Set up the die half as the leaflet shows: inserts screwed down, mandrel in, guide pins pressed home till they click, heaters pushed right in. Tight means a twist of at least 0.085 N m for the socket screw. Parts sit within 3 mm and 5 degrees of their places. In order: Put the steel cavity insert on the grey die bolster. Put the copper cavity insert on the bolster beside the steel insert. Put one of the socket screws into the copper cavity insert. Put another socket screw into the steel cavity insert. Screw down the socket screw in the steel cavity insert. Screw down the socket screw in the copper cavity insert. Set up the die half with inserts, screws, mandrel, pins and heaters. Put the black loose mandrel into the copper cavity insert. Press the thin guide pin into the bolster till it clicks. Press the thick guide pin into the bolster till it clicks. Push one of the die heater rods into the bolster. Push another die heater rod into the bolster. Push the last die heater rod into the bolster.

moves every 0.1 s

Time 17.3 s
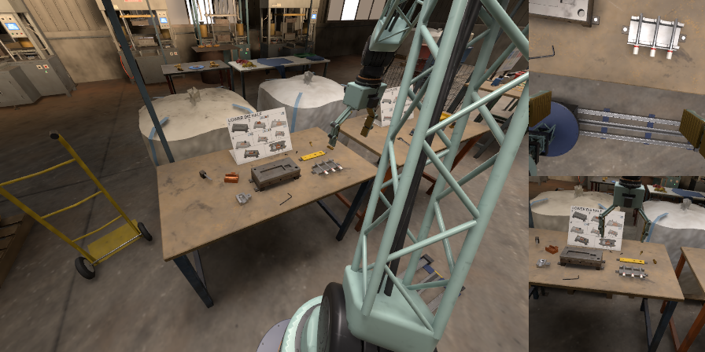C542 R593613434500600500590500543176e565463340

R500500500500500500460
R493503499500500500460
R483506497500500500460
R470512495500499500460
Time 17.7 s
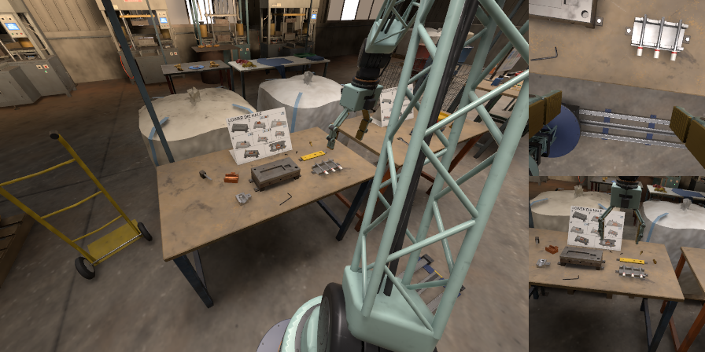C542 R588615433500600500590500543148e564463340

R460516494500499500460
R454520493500499500460
R450521493500499500460
R450521492500498501460
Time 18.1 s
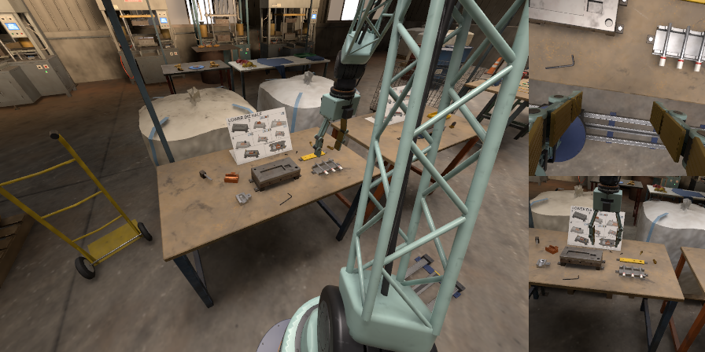C542 R569623430501600500589499545097e555462341

R450522492500498501468
R451522492
R451521493500499502500
R451521493
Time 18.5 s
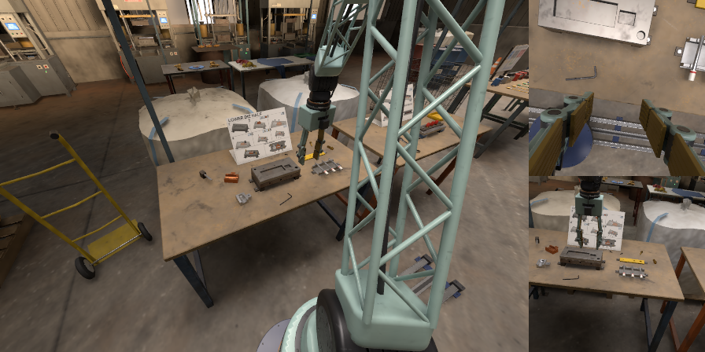C542 R548633427502600500589499546072e545463344

R451521492500499502500
R450521492
R450522492500498502500
R451522493
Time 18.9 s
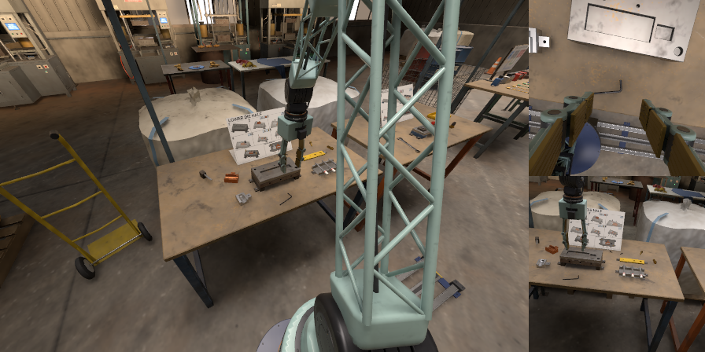C542 R528642424502600500588498548072e535466348

R451522493
R450521492500499502500
R450521492
R451522493500498502500
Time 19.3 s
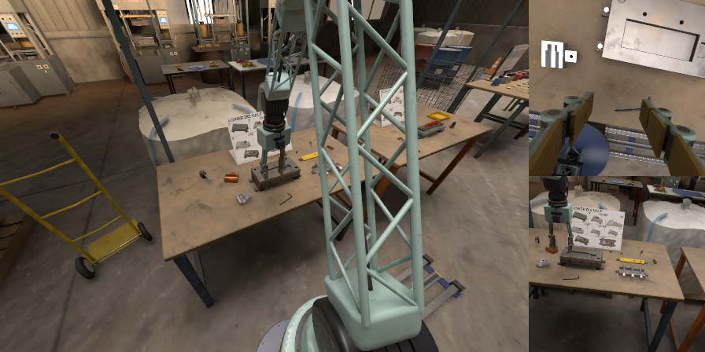C542 R507651420502600500587498549072e522470352

R451521493
R450522493
R450521493500499502500
R451522493
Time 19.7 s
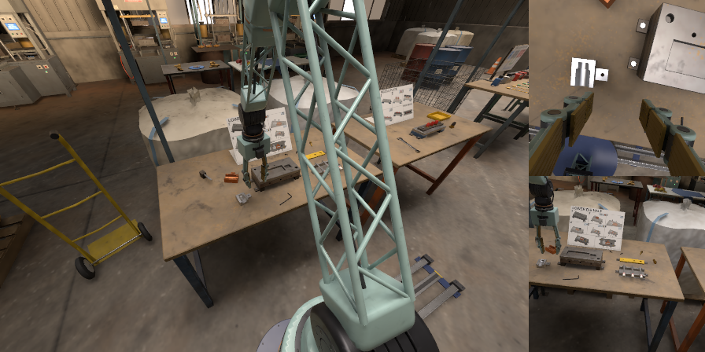C542 R486660417502600500586498551072e508476356

R451522493500498502500
R456522493
R463523495
R477523497
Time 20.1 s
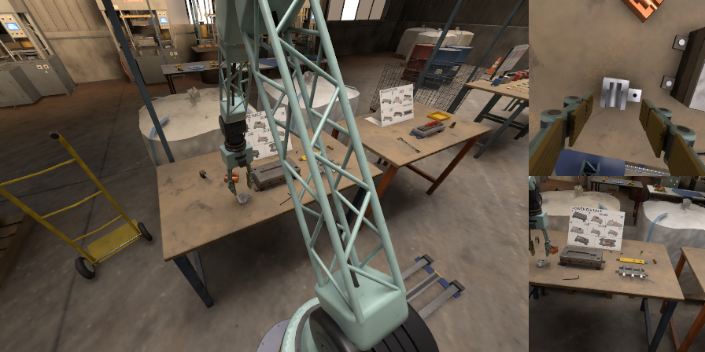C542 R469670414502600500585498552072e495483360

R489520500
R498514501
hold
hold
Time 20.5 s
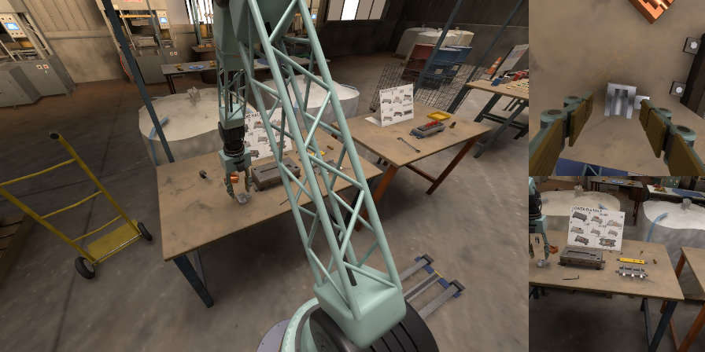C542 R468675414501600500585499552072e492487363

hold
R501501500500500501496
R503506501
R505512501
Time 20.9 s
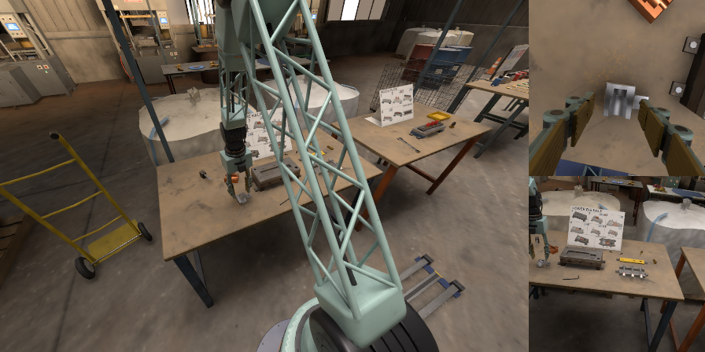C542 R468676415500600500585500552068e492487364

R503515501500499500500
R501514500
R500512500
R500512500
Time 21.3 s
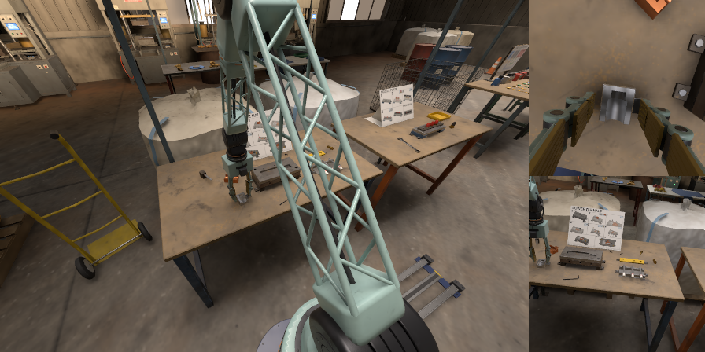C542 R469682415500600500585500553068e491491367

R500508500
R500504500
hold
R500500500500500500467
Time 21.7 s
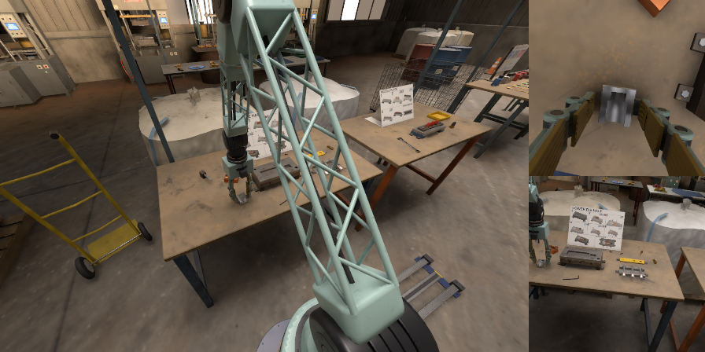C542 R469684415500600500585500553068e491492369

hold
hold
hold
hold
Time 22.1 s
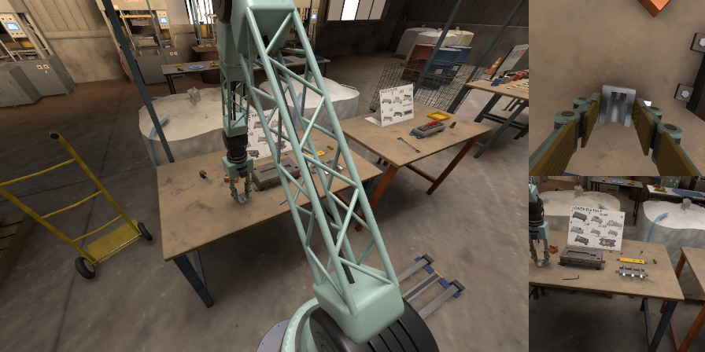C542 R469684415500600500585500553050e491492369

hold
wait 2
R500489500
R500476500
R500459500
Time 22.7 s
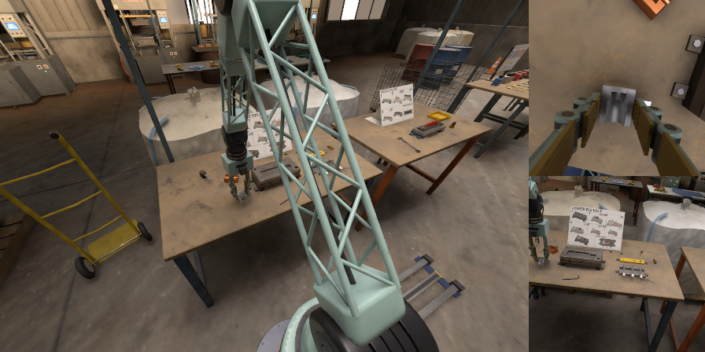C542 R469677414500600500585500553050e492490366

R502450502500498500500
R508449508500490500500
R514455516500482500500
R520471522500476500500
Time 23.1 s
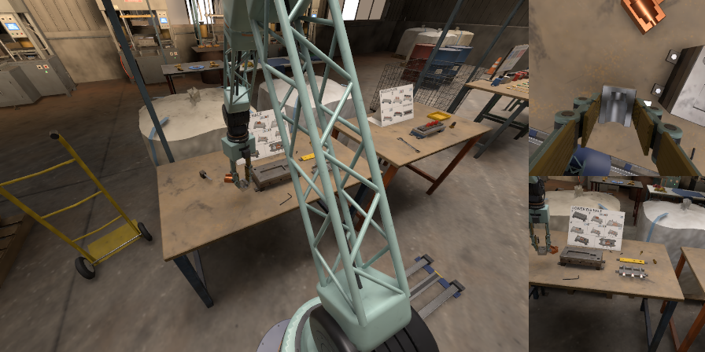C542 R473658419500600500574500567049e499478356

R523485524500472500500
R524495525501470500500
R525497525501470500500
R525496526501470499500
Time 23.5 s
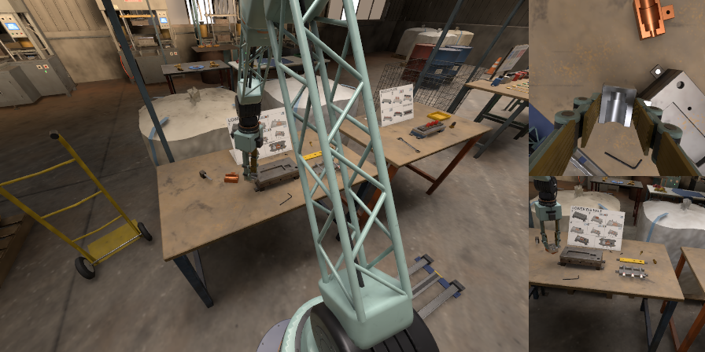C542 R483656429499600499538501592049e507479360

R524496526501470499500
R524496525501470499500
R524497525502470500500
R524497525502470500500
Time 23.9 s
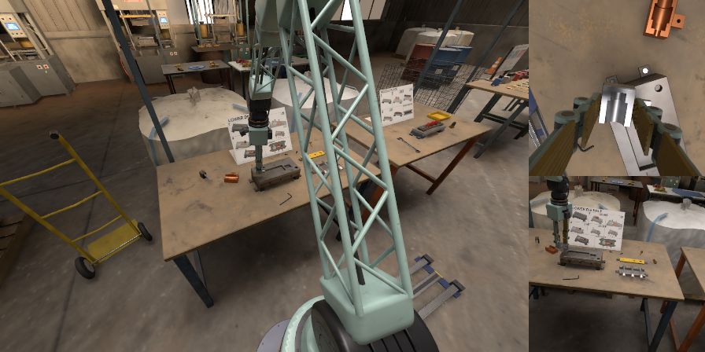C542 R493655440499600499495501600049e513482365

R524497525501471500500
R522499522501473499500
R518504519501477499500
R511510511502486499500
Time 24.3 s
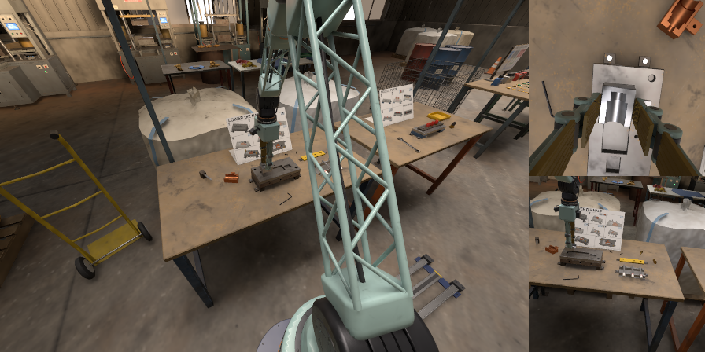C542 R501657449500600499459501591049e518485370

R504513505
R501508500501499500500
R499502499
hold
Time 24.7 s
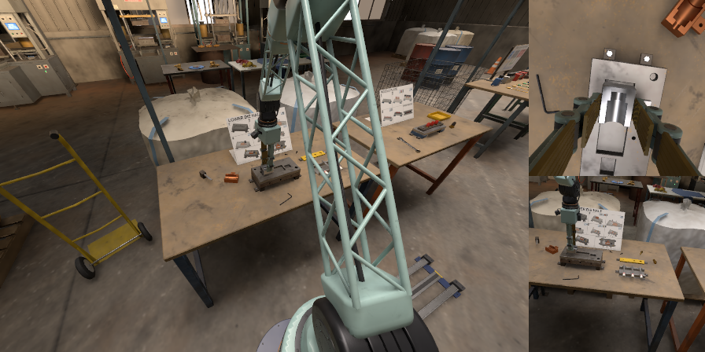C542 R502660449500600500457500590049e518487373

R500498500
R500499500
R500502500
R499506500
R499507500
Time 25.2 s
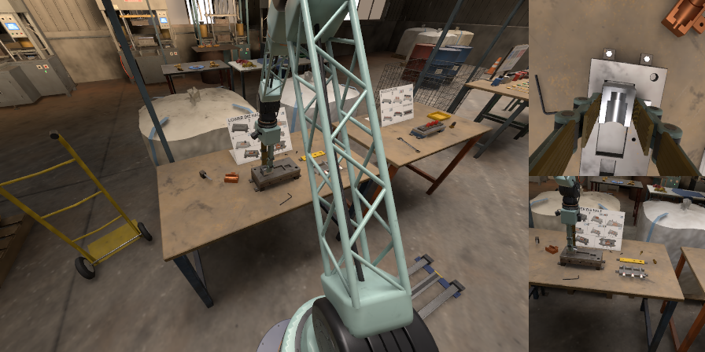C542 R502662449500600500457500590049e518488374

R499506500
R500505500
R500506500
R500506499
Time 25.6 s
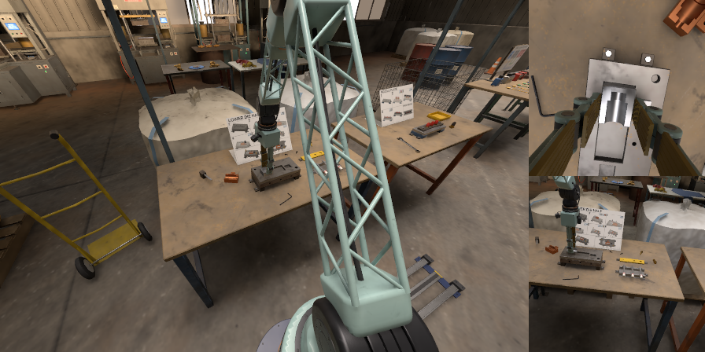C542 R502665450500600500457500590049e517490375

R500505500
R500502500
hold
hold
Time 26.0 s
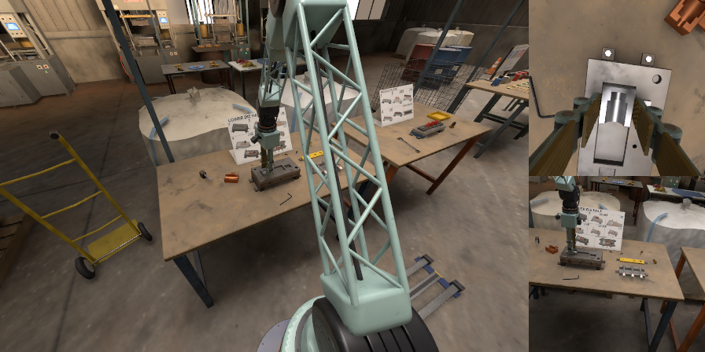C542 R502667450500600500457500590050e517491376

R500502500500500500513
hold
hold
hold
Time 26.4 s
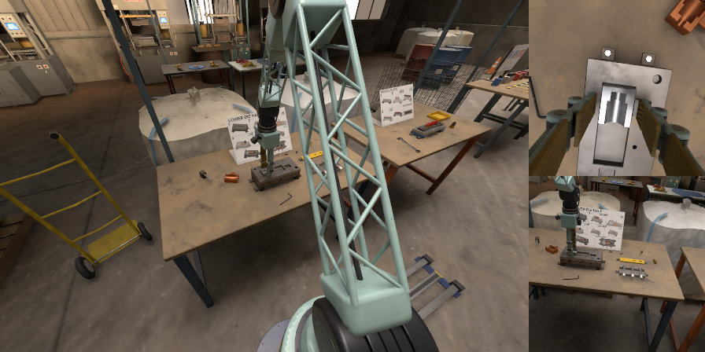C542 R502667450500600500457500590063e517491376

hold
hold
R498490500500501500500
R493481500500502500509
R477482502500506500500
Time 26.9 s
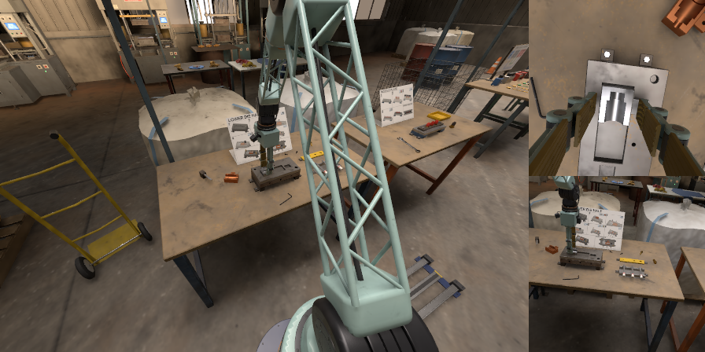C542 R500663450500600500458500591063e517489374

R461494505500511500500
R450505506500514500500
R447508506500514500500
R446510506500515500500
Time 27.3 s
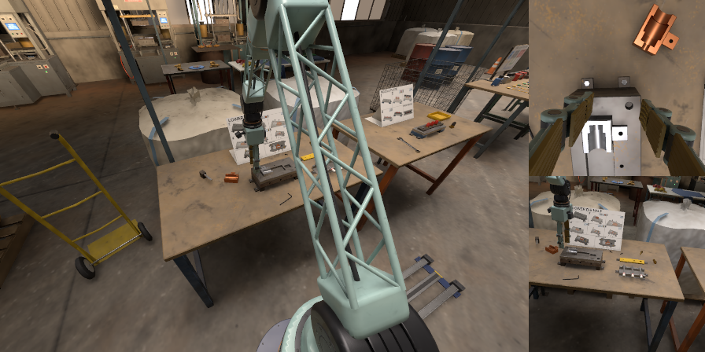C542 R482663452501600500475500597072e506492375

R445511506500515501500
R445510506501515501500
R447510506501514501500
R453514505501512502500
